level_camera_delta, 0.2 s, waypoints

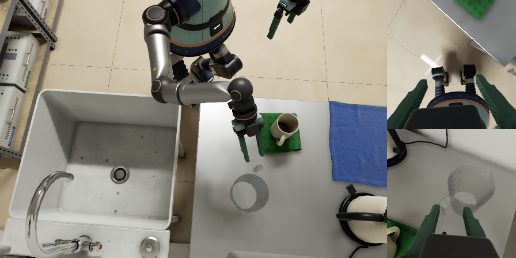R 188 852 179, 27 73 -63, -93 4 -36, 38. L 275 743 567, 0 100 0, -75 0 -66, 80. Camera 1853, 0 96 30, 100 0 0

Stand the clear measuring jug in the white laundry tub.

R467505459501517500500 L500499500
